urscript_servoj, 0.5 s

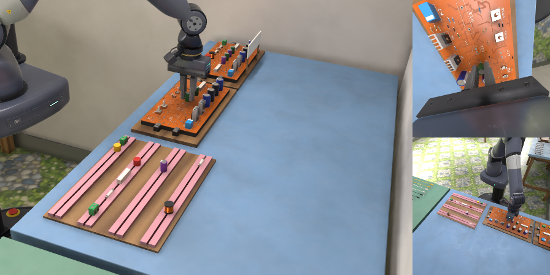R joints -44 53 77 0 51 -57, 428 356 49, 0 -1 -100, -98 -19 0, 15. Torso joints 514. Base. Camera 1107 -740 696, -41 75 -52, 85 52 6
servoj([-0.7691, 0.9167, 1.3379, -0.0026, 0.8907, -0.9948])
rq_move(221)
set_torso([0.514])
set_base([0.000, 0.000, 0.0000])

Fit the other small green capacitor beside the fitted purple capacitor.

servoj([-0.7689, 0.9375, 1.3391, -0.0027, 0.8684, -0.9949])
rq_move(255)
